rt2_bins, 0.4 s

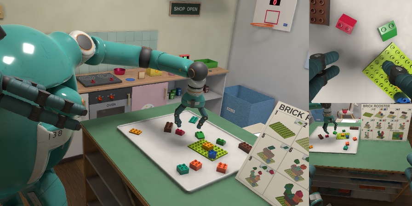R 338 -285 413, 48 75 -46, 85 -53 2, 126, tips 0 -75 146, 12 74 147, -12 74 147. L 455 396 89, -6 15 -99, 99 15 -4, 62, tips 0 40 145, 12 -39 147, -12 -39 147. Base. Camera 614 -641 591, -27 89 -38, 95 31 6

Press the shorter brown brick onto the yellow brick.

0 128 128 128 128 128 128 0 128 128 128 128 128 128 128 128 128 72 168 115 150 131 119 130 128 128 128 128 128 128 128 128 128 128 128 128
